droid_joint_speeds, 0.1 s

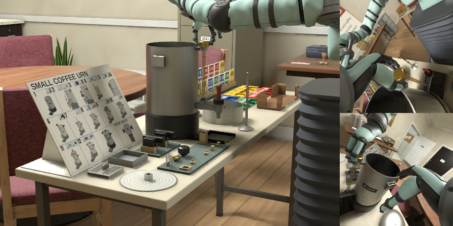R joints 65 52 -44 92 98 -60 30, 573 -99 362, 4 36 -93, 78 57 25, 81, tips 13 -10 103, 18 89 104, 3 90 105. L joints 80 28 -44 58 147 -123 -33, 520 51 344, 0 0 -100, 53 85 0, 44, tips 13 -11 104, 20 -67 106, 6 -67 105. Torso joints 309. Base. Camera -260 1742 548, 46 -85 -24, -88 -48 0

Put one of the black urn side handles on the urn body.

[0.00, 0.00, 0.00, 0.01, 0.00, 0.00, 0.00, 0.00, 0.000, 0.000, 0.000, 0.000, 0.000, 0.000, 0.000, 0.000, 0.000, 0.18, 0.06, -0.03, -0.04, 0.26, -0.17, 0.14, 0.45, 0.000, 0.000, 0.000, 0.000, 0.000, 0.000, 0.000, 0.000, 0.000, 0.000, 0.000, 0.000, 0.00]
